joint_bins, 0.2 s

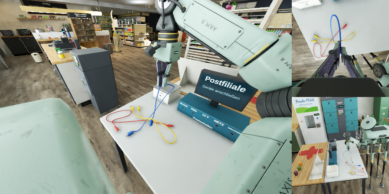R joints 13 124 -60 89 -53 115 -76, 526 282 286, 0 0 -100, -18 -98 0, 3. Torso joints 579. Base. Camera 217 63 475, 57 59 -58, 72 -69 0

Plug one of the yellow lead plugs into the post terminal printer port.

128 128 128 128 128 128 128 0 128 128 128 128
